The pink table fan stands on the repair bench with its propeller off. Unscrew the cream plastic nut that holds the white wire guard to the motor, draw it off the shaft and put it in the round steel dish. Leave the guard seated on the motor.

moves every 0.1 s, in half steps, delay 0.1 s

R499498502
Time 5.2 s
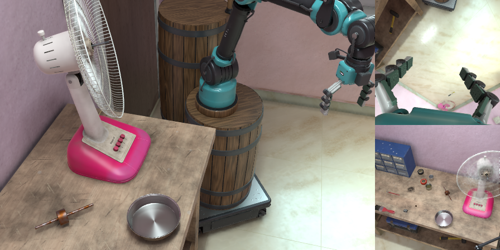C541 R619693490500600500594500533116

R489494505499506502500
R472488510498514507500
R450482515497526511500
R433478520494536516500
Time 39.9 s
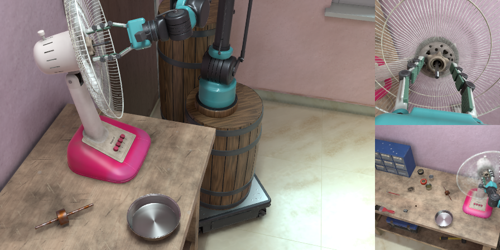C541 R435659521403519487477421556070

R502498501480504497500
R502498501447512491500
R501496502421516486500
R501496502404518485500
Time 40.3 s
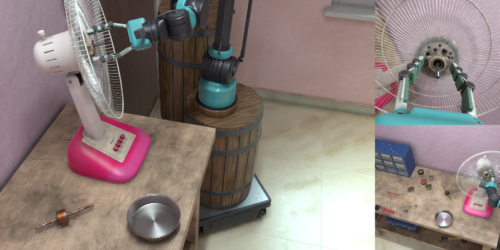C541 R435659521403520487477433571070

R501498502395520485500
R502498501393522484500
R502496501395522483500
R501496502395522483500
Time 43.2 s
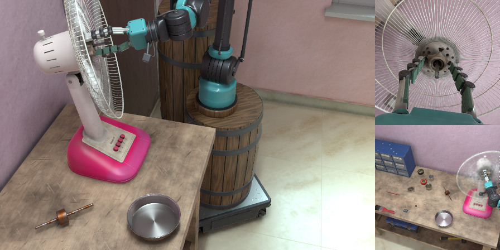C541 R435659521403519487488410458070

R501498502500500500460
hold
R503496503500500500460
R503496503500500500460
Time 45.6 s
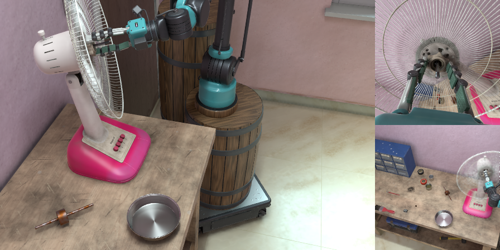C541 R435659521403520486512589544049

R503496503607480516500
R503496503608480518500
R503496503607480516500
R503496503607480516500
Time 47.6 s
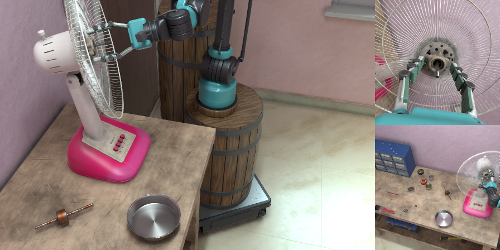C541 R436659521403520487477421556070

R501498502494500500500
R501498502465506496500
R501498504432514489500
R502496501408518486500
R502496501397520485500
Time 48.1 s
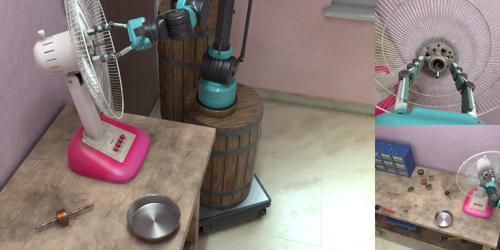C541 R436659521403520487478447582070

R502498501395522485500
R501498504395522483500
R501498502393520484500
R501496502393520484500
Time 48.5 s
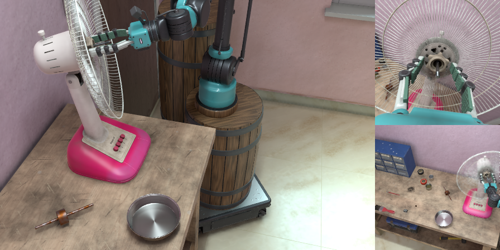C541 R436659521403520487492524597070

R502496501395522483500
R502498501395522483500
R501498502393522484500
R501496504393522484500
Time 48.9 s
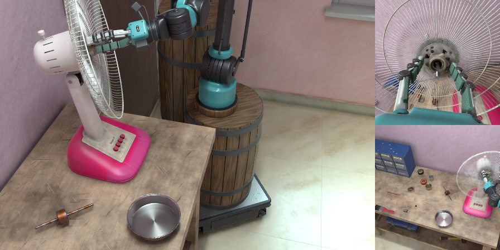C541 R436659521403520486509581557070

R501496502395520483500
R502498501395520483500
R501498502393522484500
R501498502393522484500
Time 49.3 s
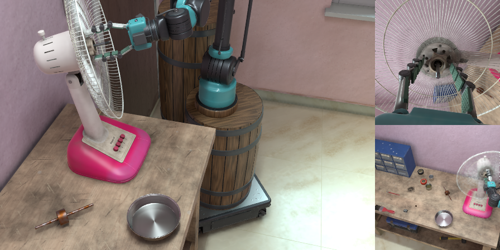C541 R436659521403520486523592469070

R501496502395522483500
R503496503395522483500
R502498501393522484500
R501498502393520484500
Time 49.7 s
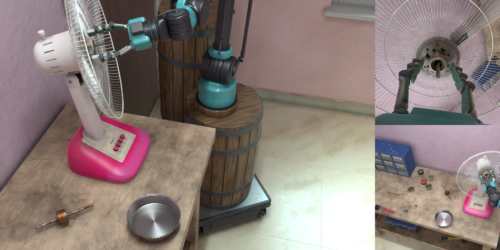C541 R436659521403519486521546414070

R501496502393520484500
R503496503395522483500
R502498501395522483500
R501498502395520485500
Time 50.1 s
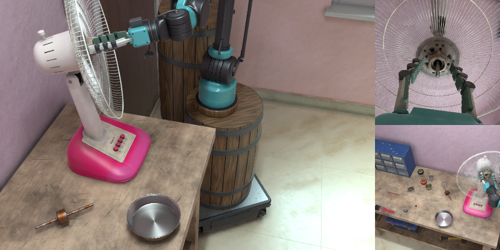C541 R436659521403519487507467406070

R501498504404518485500
R501496504419516487500
R501496502452510493500
R502498501483504499500
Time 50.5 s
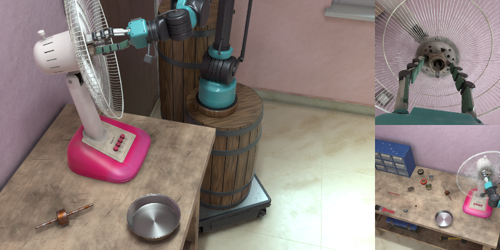C541 R436659521403519487489413451070

R502498501
hold
R501496502500500500460
R501496504500500500460
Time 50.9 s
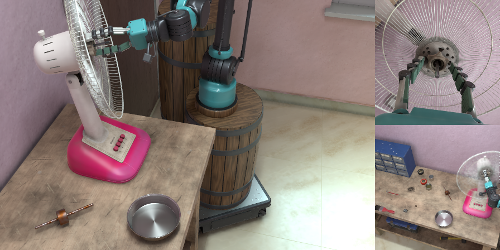C541 R436659521403519487488410458070

R501498504500500500460
hold
R502498501500500500460
R502496501500500500460
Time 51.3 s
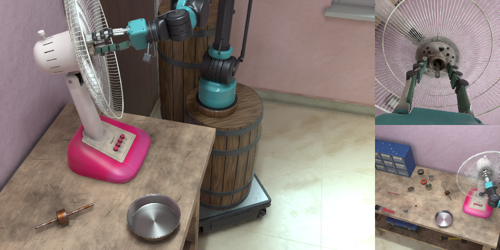C541 R436659521403519487488410458051

R501496504500500500490
R501496504500500500490
R501496504507500502490
R501496504535494506500
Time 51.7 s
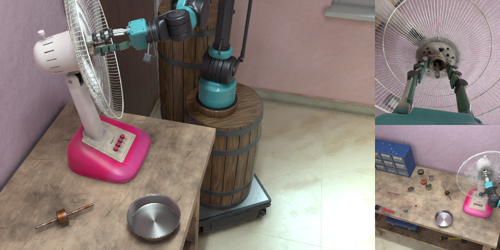C541 R436659521403519487488411456049

R503496503568486511500
R503496503590482515500
R503496503603480515500
R503496503605480517500
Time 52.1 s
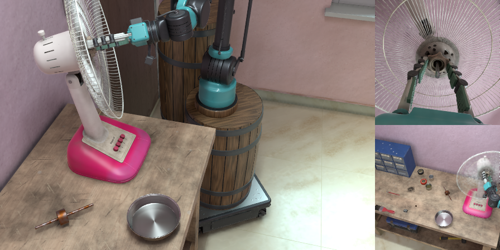C541 R436659521403519486501445417049

R503496503605480517500
R503496503607480516500
R503496503607480516500
R503496503607480516500
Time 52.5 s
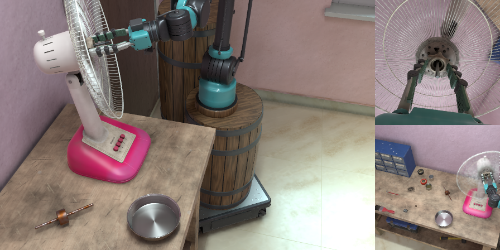C541 R436659521403519486518523404049

R503496503607480516500
R503496503607480516500
R503496503607480516500
R503496503607480516500
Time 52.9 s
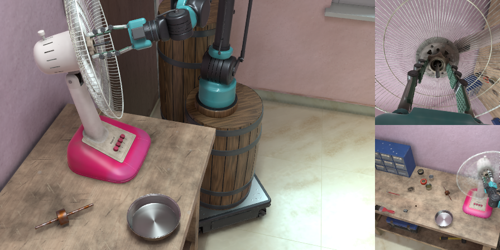C541 R436659521403520486524590465049

R503496503605480517500
R503496503605480517500
R503496503607480516500
R503496503607480516500
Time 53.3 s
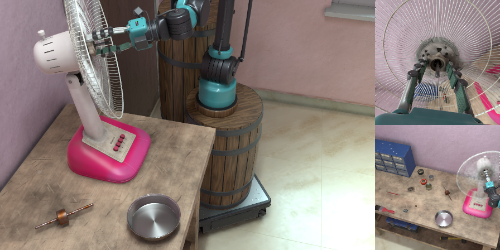C541 R436659521403520486512589544049

R503496503607480516500
R503496503607480516500
R503496503607480516500
R503496503607480516500
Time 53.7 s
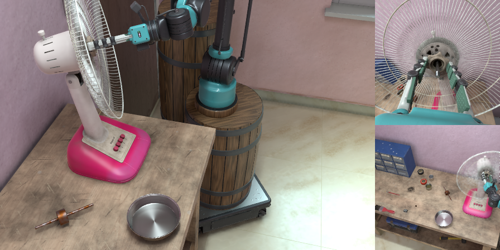C541 R436659521403520486492529595049

R503496503607480516500
R503496503607480516500
R503496503605480517500
R503496503596482515500
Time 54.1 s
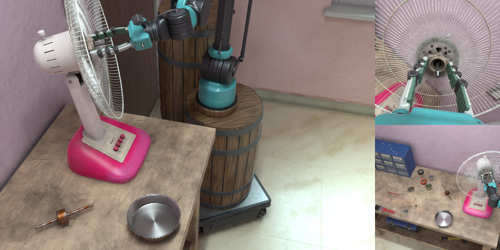C541 R436659521403520486478450584049

R501496504581484513500
R501496504548492509500
hold
R501496504502500501500
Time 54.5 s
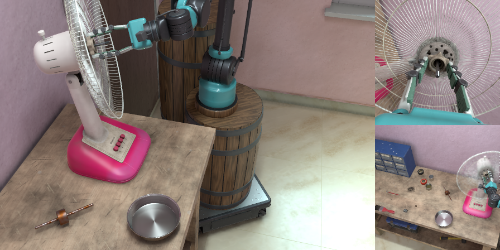C541 R436659521403520487476421557049

hold
hold
R501496504500502500521
hold
hold
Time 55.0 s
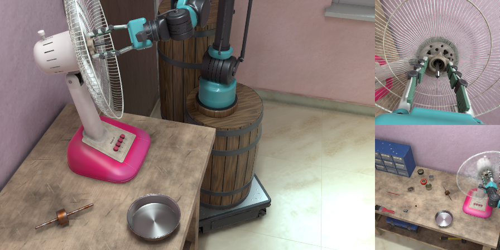C541 R436659521403520487476421556049

hold
R502496501
hold
R502498501494500500500
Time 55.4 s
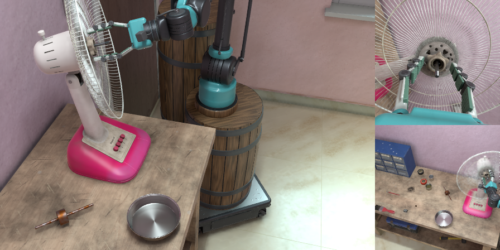C541 R436659521403520487476421556070

R501498502465506496500
R501498504432514489500
R501496502410518485500
R502496501399520484500
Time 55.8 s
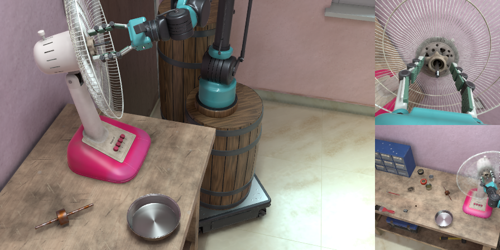C541 R436659521403520487478447582070

R502498501394522486500
R501498502393522484500
R501498502393522484500
R501496504395522483500
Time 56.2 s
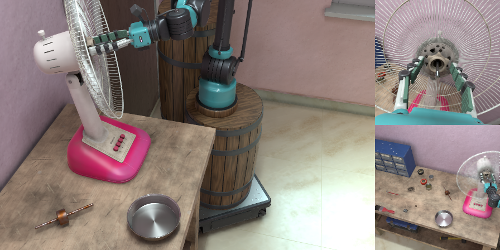C541 R436659521403520487494534594070

R502496501395520483500
R502498501393520484500
R501498502393522484500
R501496502395522483500
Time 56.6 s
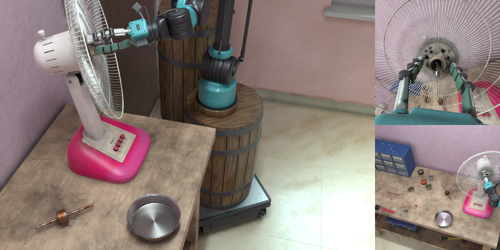C541 R436659521403520486511587548070

R501496502395522483500
R503498503393522484500
R502498501393522484500
R501498502393520484500
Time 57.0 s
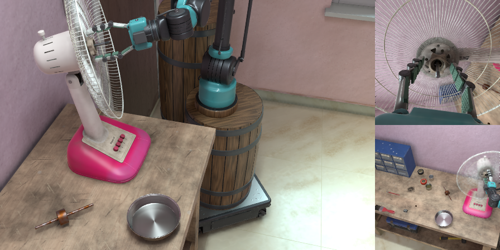C541 R436659521403520486523592468070

R501496502395520483500
R501496504395522483500
R502498501393522484500
R502498501393522484500
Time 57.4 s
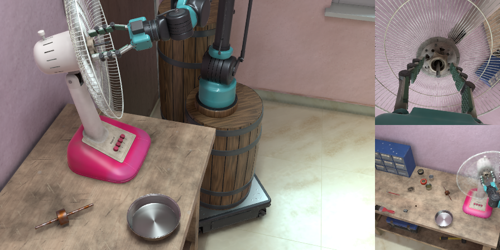C541 R436659521403519486520537409070

R501496502395522483500
R501496502395520483500
R501498504393520484500
R503498503395522485500
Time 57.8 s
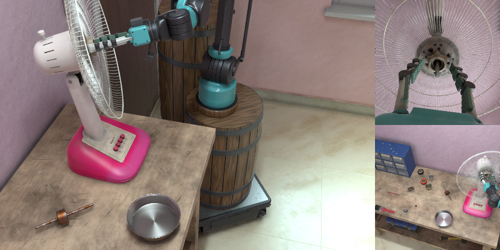C541 R436659521403519486502448414070

R502498501404520485500
R501498502419516487500
R501496504452510493500
hold
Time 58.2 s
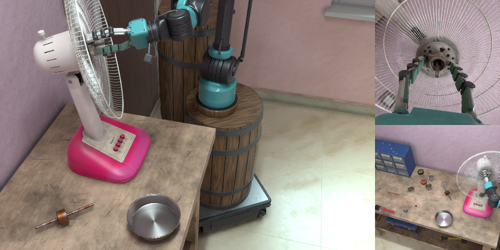C541 R436659521403519487488411457070

R501498502498500501500
R501498502
R501496502500500500460
R502496501500500500460
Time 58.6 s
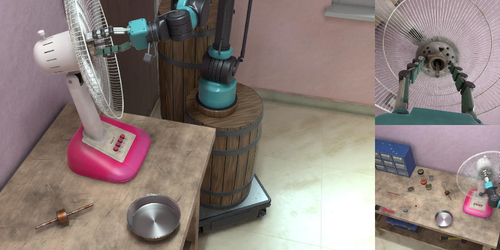C541 R436659521403519487488410458070

R502498501500500500460
hold
R501496502500500500460
R501496504500500500460
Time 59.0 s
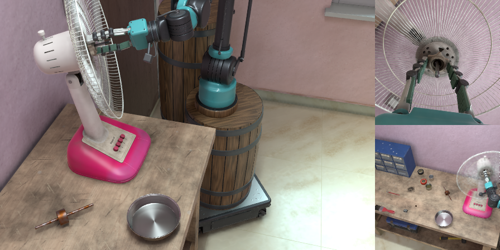C541 R436659521403519487488410458050

R501496504500500500490
R501496504500500500490
R501496504504498501490
R501496504535492506500
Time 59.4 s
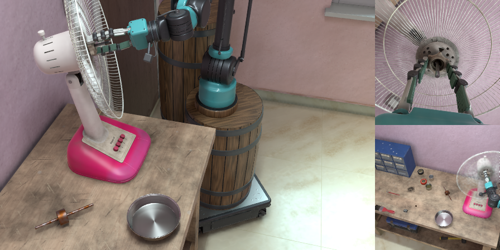C541 R436659521403519487488411457049

R503496503568486511500
R503496503590482515500
R503496503601480516500
R503496503605480517500
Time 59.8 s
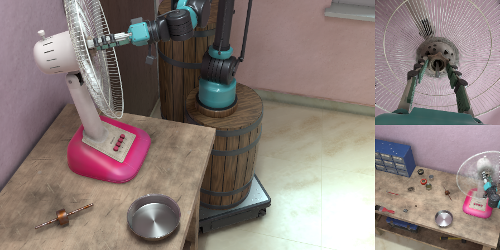C541 R436659521403519486503453412049

R503496503607480516500
R503496503607480516500
R503496503607480516500
R503496503607480516500
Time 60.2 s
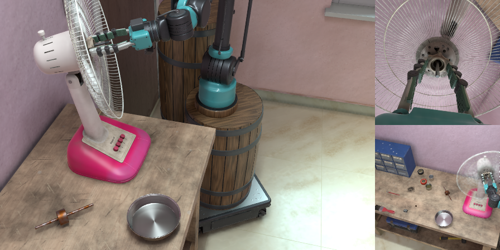C541 R436659521403519486520533408049

R503496503607480516500
R503496503607480516500
R503496503605480517500
R503496503605480517500
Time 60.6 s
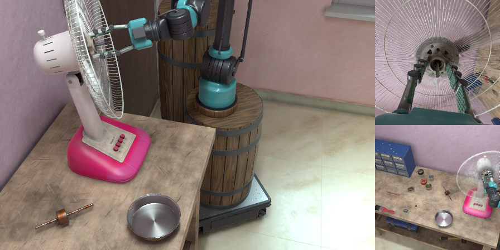C541 R436659521403519486524586455049

R503496503607480516500
R503496503607480516500
R503496503607480516500
R503496503607480516500
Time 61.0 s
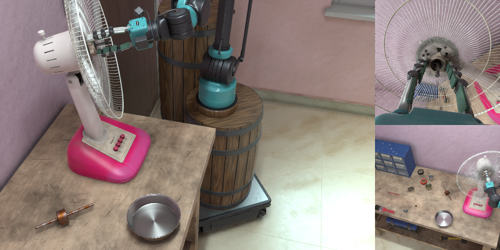C541 R436659521403520486514593535049

R503496503607480516500
R503496503607480516500
R503496503607480516500
R503496503607480516500
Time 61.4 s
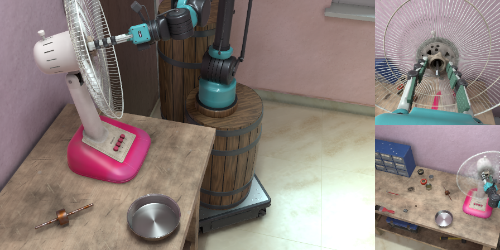C541 R436659521403520486492529595049

R503496503605480517500
R503496503605480517500
R503496503605480517500
R503496503597482517500
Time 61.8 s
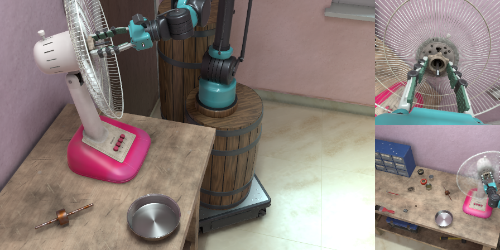C541 R436659521403520486479460589049

R501496504583484513500
R501496504548492509500
R501496504516498504500
hold
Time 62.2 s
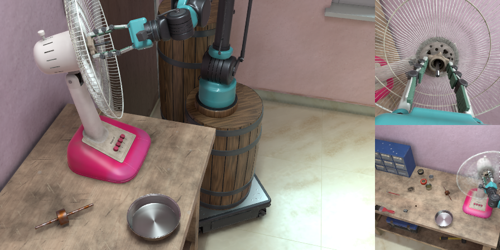C541 R436659521403520486476421557049

hold
R501496504501502502521
hold
hold
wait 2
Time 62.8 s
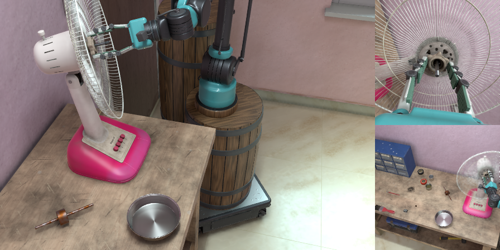C541 R436659521403520487477421556063

R502498501500500500500
R502498501493500498500
R502496501465506494500
R501496502433514491500
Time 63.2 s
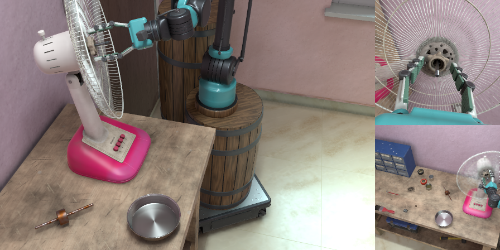C541 R437659521403520487476428566070

R501498502411518487500
R501498502399520484500
R503496503395522483500
R502496501393522484500
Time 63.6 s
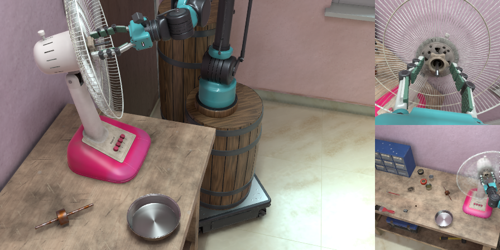C541 R436659521403520487485494599070

R501498502393522484500
R501498502393522484500
R501498502395520483500
R502496501395520483500
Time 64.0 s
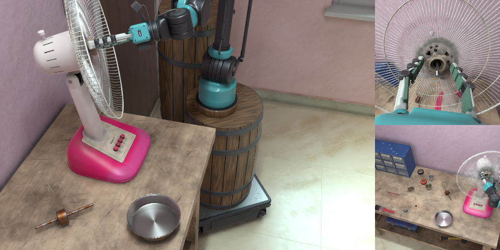C541 R436659521403520486504568573070

R503496503393522484500
R502498501393522484500
R501498502395522483500
R501496502395522483500
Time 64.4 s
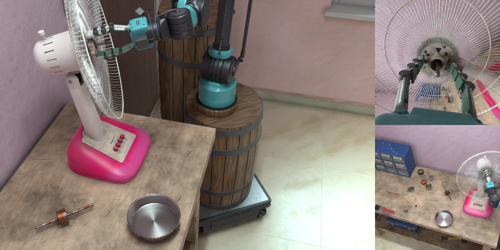C541 R437659521403520486519598509070

R501496502393522484500
R501498502393522484500
R501498502393520484500
R503498503395520483500
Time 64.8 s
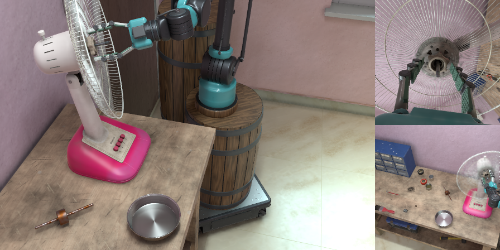C541 R436659521403519486524570433070

R503498503395522483500
R501496502393522484500
R501496502393522484500
R501498502395522483500
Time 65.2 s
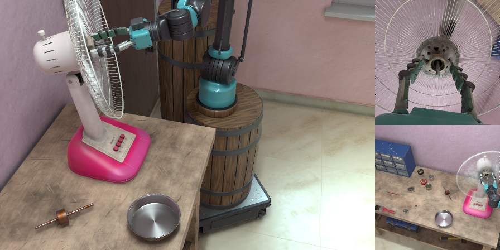C541 R436659521403519486511486402070

R502498501395520483500
R502498501395520485500
R501496504404520485500
R501496502419516487500
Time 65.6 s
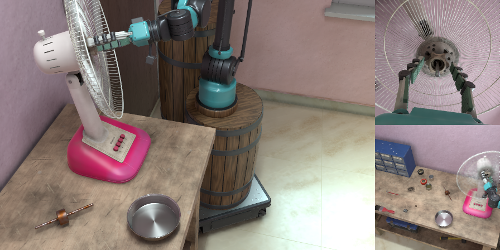C541 R436659521403519487493421439070

R501498502452510493500
R501498504483504499500
hold
hold
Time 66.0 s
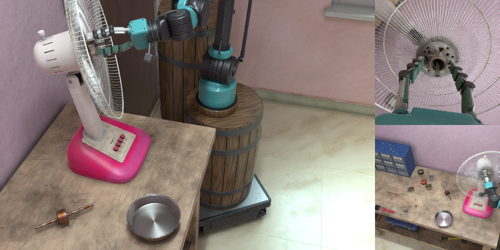C541 R436659521403519487488410458070

R502496501500500500460
R502498501500500500460
R502498501500500500460
hold
R501496502500500500460
R501496502500500500460
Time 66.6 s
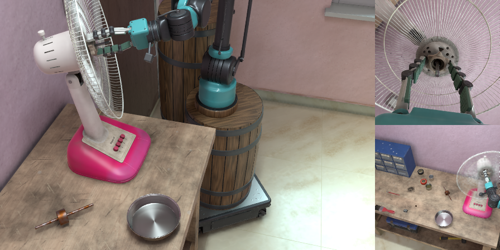C541 R436659521403519487488410458052

R501496502500500500490
R501496502500500500490
R501496502507498502490
R501496504535492506500
